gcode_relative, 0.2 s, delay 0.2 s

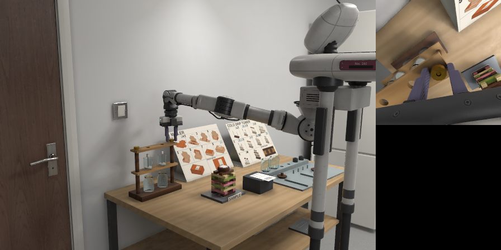R 902 175 1043, -1 0 -100, -38 -92 0, 34. Base. Camera -399 1370 1419, 69 -70 -17, -71 -70 -1

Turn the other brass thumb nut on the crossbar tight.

G91 G1 X0.0 Y0.0 Z0.0 A0.1 B0.1 C0.2 S0.2
